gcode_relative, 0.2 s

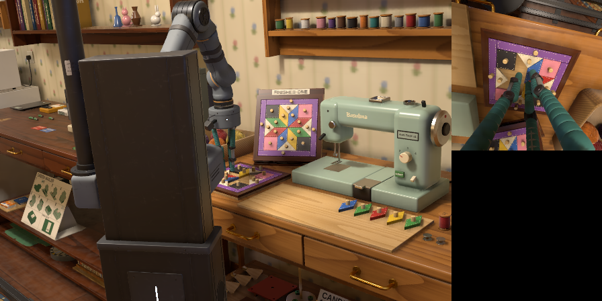R 515 -3 827, 0 0 -100, -36 93 0, 22. Base. Camera -1140 -462 1376, 93 26 -28, 25 -97 -8

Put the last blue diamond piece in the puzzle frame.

G91 G1 X-16.3 Y-32.2 Z1.5 A0.0 B-0.2 C0.4 S21.6
